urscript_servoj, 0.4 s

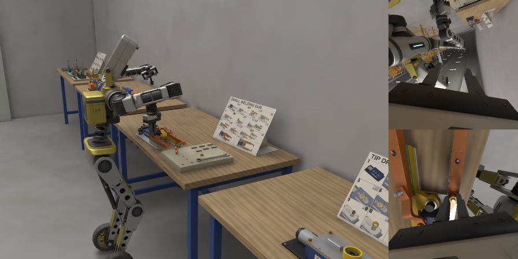R joints 108 25 -112 133 -88 69 168, 267 -66 936, 0 0 -100, -89 -46 0, 16. L joints 125 77 -114 100 4 80 74, 354 216 1244, -20 -98 -6, 88 -21 43, 56. Torso joints 417. Base. Camera -375 -2223 1664, 38 88 -30, 92 -39 0
servoj([1.8816, 0.4311, -1.9531, 2.3287, -1.5317, 1.2053, 2.9344]) # right
rq_move(218) # right
servoj([2.1764, 1.3434, -1.9908, 1.7452, 0.0669, 1.3978, 1.2890]) # left
rq_move(125) # left
set_torso([0.417])
set_base([0.000, 0.000, 0.0000])

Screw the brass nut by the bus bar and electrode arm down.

servoj([1.8767, 0.4385, -1.9502, 2.3366, -1.5428, 1.2031, 2.8279]) # right
rq_move(183) # right
set_base([0.000, 0.000, -0.0004])
